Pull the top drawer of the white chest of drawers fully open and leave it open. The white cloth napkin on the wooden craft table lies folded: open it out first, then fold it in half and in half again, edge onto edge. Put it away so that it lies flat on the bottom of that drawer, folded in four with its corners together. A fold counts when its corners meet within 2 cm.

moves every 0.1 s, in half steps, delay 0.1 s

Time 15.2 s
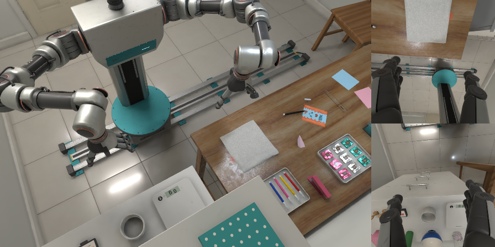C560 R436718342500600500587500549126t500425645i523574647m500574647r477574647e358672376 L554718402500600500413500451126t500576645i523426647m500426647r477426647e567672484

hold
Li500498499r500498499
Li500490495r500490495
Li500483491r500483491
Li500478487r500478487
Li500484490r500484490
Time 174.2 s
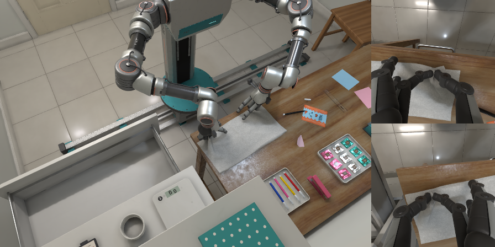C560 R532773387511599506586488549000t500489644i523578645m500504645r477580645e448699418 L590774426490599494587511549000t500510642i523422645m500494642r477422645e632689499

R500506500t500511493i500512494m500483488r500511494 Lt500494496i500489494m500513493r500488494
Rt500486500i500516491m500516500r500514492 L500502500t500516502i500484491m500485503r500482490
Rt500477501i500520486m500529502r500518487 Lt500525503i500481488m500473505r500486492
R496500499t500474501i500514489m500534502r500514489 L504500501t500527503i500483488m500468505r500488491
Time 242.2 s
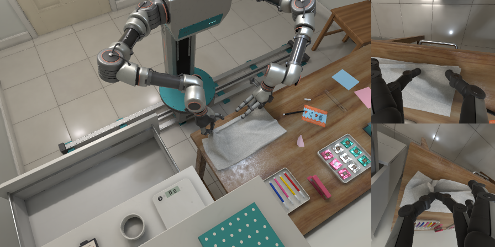C560 R533760388533594492550490586000t500496645i523577645m500509648r477578645e434691422 L591772424486598486586519547050t500534645i523397629m500467647r477398629e636689503

R498508500506506510500
R500506498506506510500
R500506498506506510500
R500506500506506510500
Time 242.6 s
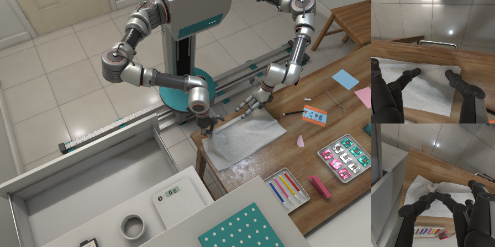C560 R532761388526597495556490583000t500496645i523577645m500509648r477578645e438691421 L591772424486598486586519547050t500534645i523397629m500467647r477398629e636689503

R500508500506506508500 Lt500502500
R502508499506506508500
R515510499504504507500e530492495
R527510500503502505500
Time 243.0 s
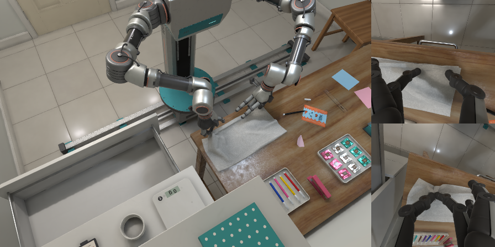C560 R532763388519598498560490580000t500496645i523577645m500509648r477578645e442690420 L591772424486598486586519547050t500535645i523397629m500467647r477398629e636689503

R533504502
R534496502
R529494501
R522494501
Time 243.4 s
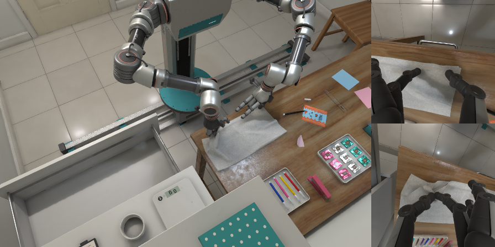C560 R539763388517599499561490579000t500496645i523577645m500509648r477578645e450689419 L591772424486598486586519547050t500535645i523397629m500467647r477398629e636689503

R512498501
R504500501
hold
hold
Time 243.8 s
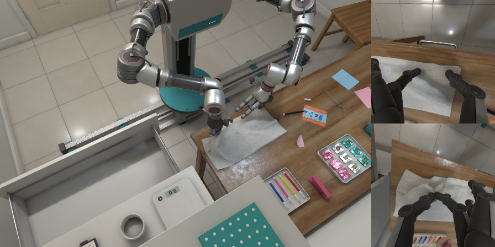C560 R542763389517599499561490579000t500496645i523577645m500509648r477578645e453689418 L591772424486598486586519547050t500535645i523397629m500467647r477398629e636689503

hold
Le511526505
Lt500501501e519554507
Le519566507
Le517568508
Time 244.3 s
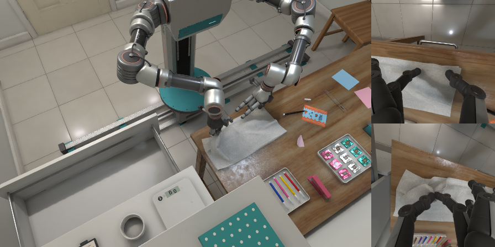C560 R541763389517599499561490579000t500496645i523577645m500509648r477578645e452689418 L591772424486598486586519547051t500535645i523397629m500467647r477398629e638694503

Re500500500 Le511572507
Le505576505
Le502570507
L500504500e497570505
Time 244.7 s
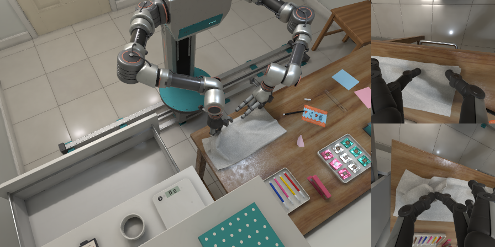C560 R542763389517599499561490579000t500496645i523577645m500509648r477578645e452689418 L591772424486598486586519547050t500535645i523397629m500467647r477398629e640709505

Le491574504
Le486572505
Lt500501500e481570503
Le475570502
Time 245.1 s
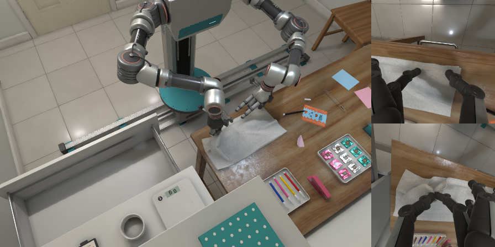C560 R542763389517599499561490579000t500496645i523577645m500509648r477578645e452689418 L591772424486598486586519547050t500535645i523397629m500467647r477398629e638723506

L497492503e481548502
L491472512498500500500
L475464517491502494500
L460470519480504489500t500499500
